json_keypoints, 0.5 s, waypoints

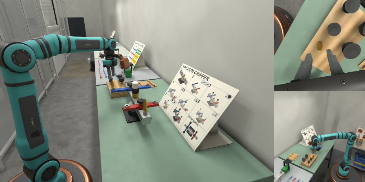R 631 176 142, 0 0 -100, 90 43 0, 34. Camera 90 -813 513, 56 72 -41, 78 -62 -2
{"arm": {"points": [630.5, 176.0, 261.7, 606.1, 164.2, 141.7, 655.0, 187.4, 141.7]}}

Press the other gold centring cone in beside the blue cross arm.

{"arm": {"points": [630.5, 175.8, 251.2, 606.3, 164.6, 131.1, 655.3, 187.8, 131.3]}}
